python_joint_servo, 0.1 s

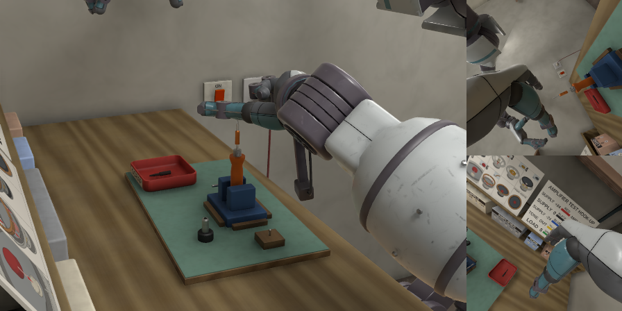R joints 55 136 -24 132 107 -31 29, 535 -450 315, 0 0 -100, 100 0 0, 119, tips 21 -14 152, 30 130 154, 6 130 155. L joints 84 32 -63 126 111 -39 -130, 489 -209 196, 32 -94 -15, 95 32 0, 71, tips 21 3 154, 22 -121 155, 9 -54 93. Torso joints 291. Camera 963 510 451, -51 -78 -37, -84 54 2
right.servo_j([0.963, 2.367, -0.411, 2.298, 1.866, -0.540, 0.511])
right.gripper.move(0.119)
right.move_thumb(0.021, -0.014, 0.152)
right.move_index(0.030, 0.130, 0.154)
right.move_middle(0.006, 0.130, 0.155)
left.servo_j([1.474, 0.561, -1.095, 2.192, 1.940, -0.688, -2.264])
left.gripper.move(0.071)
left.move_thumb(0.021, 0.003, 0.154)
left.move_index(0.022, -0.121, 0.155)
left.move_middle(0.009, -0.054, 0.093)
torso.move(0.291)

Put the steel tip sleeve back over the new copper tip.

left.servo_j([1.519, 0.567, -1.104, 2.202, 1.918, -0.685, -2.179])
left.gripper.move(0.062)
left.move_thumb(0.021, -0.002, 0.153)
left.move_index(0.022, -0.113, 0.155)
